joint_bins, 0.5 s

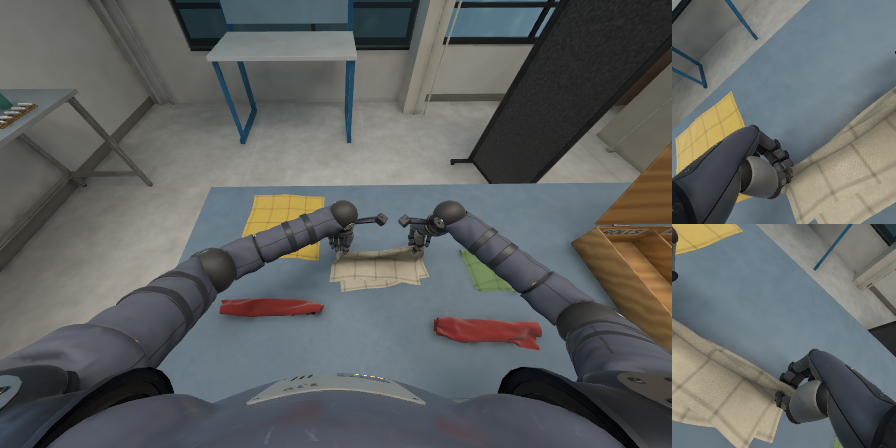R joints 27 43 -43 96 41 -76 34, 487 -261 61, -37 -1 -93, 93 3 -37, 0, tips 16 44 122, 21 58 125, 4 58 125, -13 53 122, -27 56 109. L joints 46 8 -71 80 32 -85 65, 485 -32 60, -38 -1 -92, -92 -2 38, 0, tips 15 -44 122, 21 -56 125, 4 -55 124, -12 -51 122, -27 -53 109. Torso joints 833. Base. Head 0 54. Camera 123 0 715, 58 0 -81, 0 -100 0

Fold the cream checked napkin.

155 98 120 63 136 125 99 0 128 128 128 128 128 128 128 128 128 128 128 128 128 128 128 140 104 138 52 149 152 89 1 128 128 128 128 128 128 128 128 128 128 128 128 128 128 128 128 128 128 128 128 128
